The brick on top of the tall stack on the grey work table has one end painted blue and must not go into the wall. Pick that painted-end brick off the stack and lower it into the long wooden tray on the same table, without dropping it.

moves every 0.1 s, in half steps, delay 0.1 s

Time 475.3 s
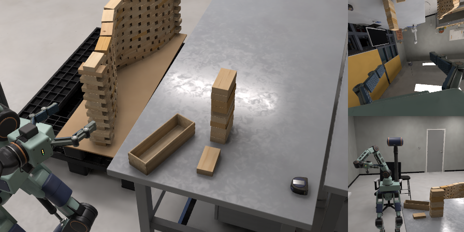C542 R426712486560507579420508560138e334670493

hold
R500496500
R500482500e500482500
R500466500e498464499
R500454500e500454500
R500448500e504454505
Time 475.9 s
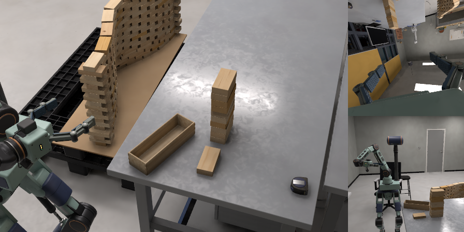C542 R426706486560507579420508560138e334666493

R500450500e504456505
R500456500e502458501
R500458500e498458499
R500460500e498460499
R500462500e498460496
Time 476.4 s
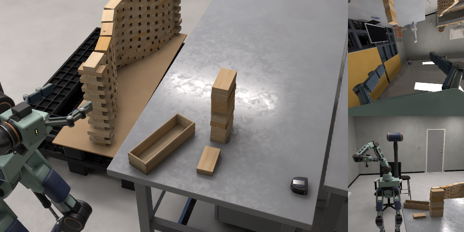C542 R426692486560507579420508560138e335652494

R500476500e497466490
R500492500e498482493
Re498496499
hold
R500498500
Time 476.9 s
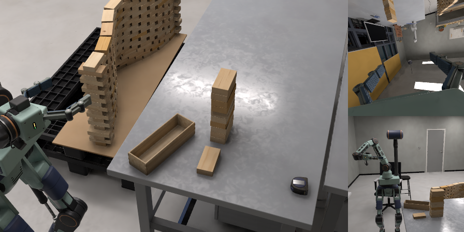C542 R426690486560507579420508560138e334647493

hold
R503500502497498500500
R515506514490494497500
R527514528482490494500
R540520540473486492500
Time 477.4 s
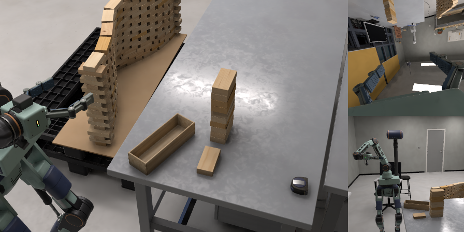C542 R429691489557512581418514556138e336647493

R550524550469486492500
R557528558466484492500
R560530560468484493500
R562530561469484492500e531494508
R562530561467486490500e531494508
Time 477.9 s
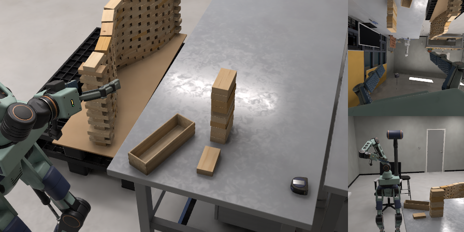C542 R444699504546532583413534535138e345646494

R560528560466486492500
R560528560466486492500
R560530560467486490500
R560532560467486490500
R560530560467486490500
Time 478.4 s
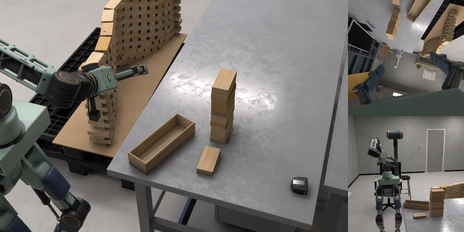C542 R460707520537553576413548509138e355645495

R563530560467486490500
R562530561467486490500
R560530560467486490500
R560530560467486490500
R560530560467486490500
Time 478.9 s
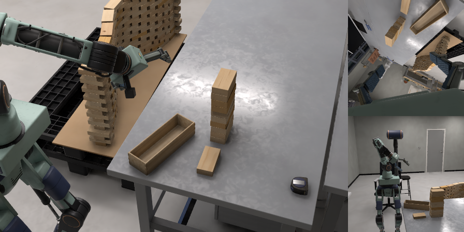C542 R477715537531571563418554480138e369646496

R560530557467486490500
R561530558467486490500
R561532558467486490500
R560532560467486490500
R558532559467486490500
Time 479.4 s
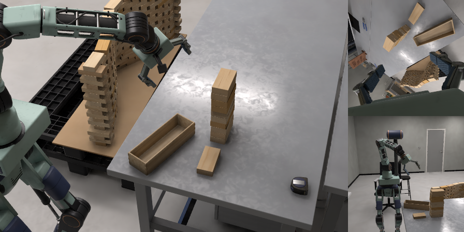C542 R493724553529585544428549452138e388651503

R560534557467486490500
R561534558466486489500
R561534556467486488500e568536556
R560536557468486489500e567540560
R562538554467486490500e564544571
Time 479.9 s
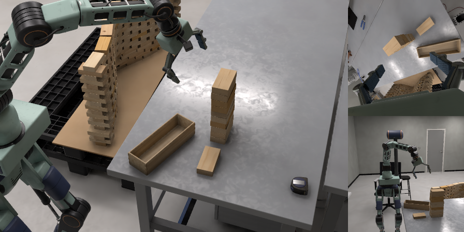C542 R508732567531592523439538430138e404658514

R559538554467486490500e560548577
R559542554466484489500e558558583
R561544548467484488500e551566586
R559544544468484489500e544572588
R552542537468484489500e537568585
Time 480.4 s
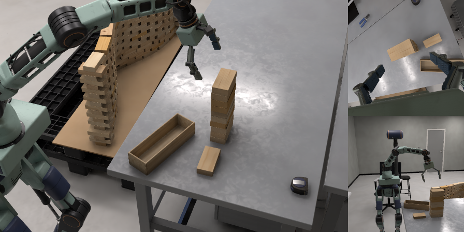C542 R524742581537593501454519413138e421673535

R542538527468486489500e524560571
R532532514473488490500
R522526504479492492500
R512514497
R506506499
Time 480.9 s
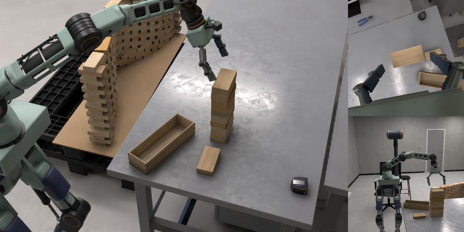C542 R533751587544588484465500406138e427689552

R503504500500500500500
hold
hold
R500498497
R502506497
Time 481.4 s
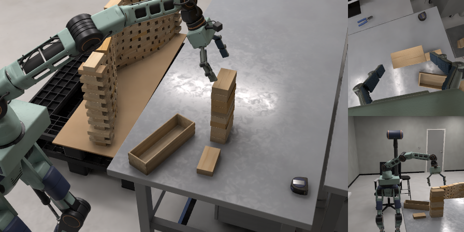C542 R533751586544588484465500406138e427689553

R509526492
R514544488
R518546489
R518538493
R514530495
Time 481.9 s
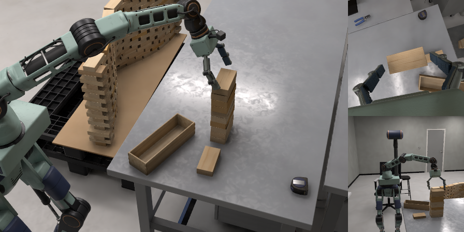C542 R537760584544588484465500406138e430694552

R511520496
hold
hold
R500500500500498500470
hold
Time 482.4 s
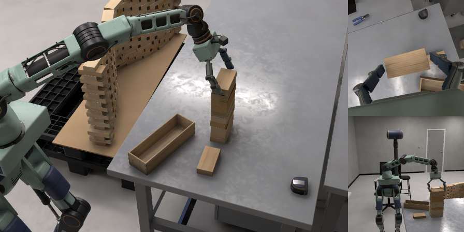C542 R538763584544588484466500406138e431696552

R500500500500500500500
hold
hold
hold
hold
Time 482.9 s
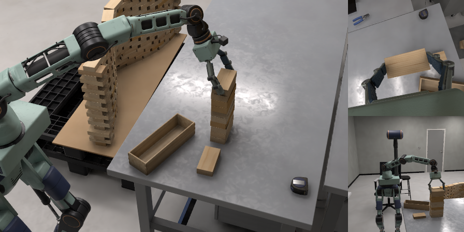C542 R538763584544588484466500406119e431696552

hold
R498488499
R492474497
R474462491500504500500
R455462484500506500500
R434472475500510500500
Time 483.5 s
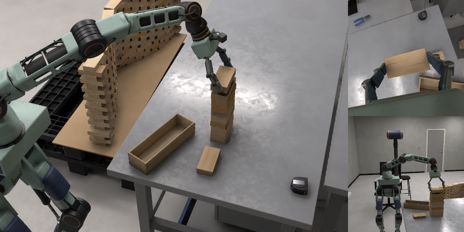C542 R535758582544588483464500407119e427687549

R415486467500512500500
R403504463499512502500
R400520463499512504500e450432467
R404538465499512504500
R406550465500512503500
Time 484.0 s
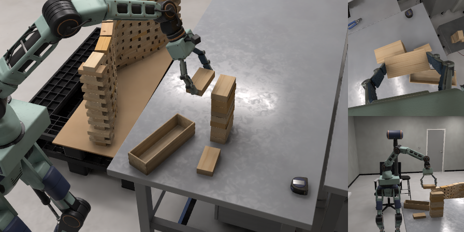C542 R511758574543588479455501411119e412665540

R414558468500512503500
R420566470500512503500
R429576474499512502500
R436584479499512502500
R447594480499512502500
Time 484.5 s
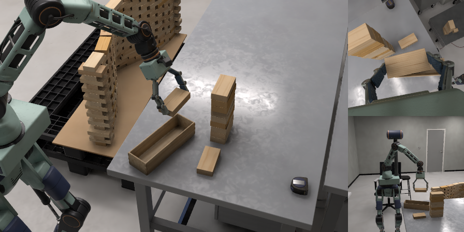C542 R489776566540588474445501416119e406660542

R461596486500512503500e528530523
R473590490500512503500e534538525
R482576494500510500500e532538527
R490560497500508500500e525532524
R496540499500508500500e518526519
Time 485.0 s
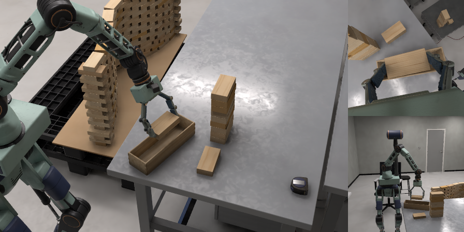C542 R481799563537588470437500422119e413669549

R500524500
R500510500
R500504500
hold
hold
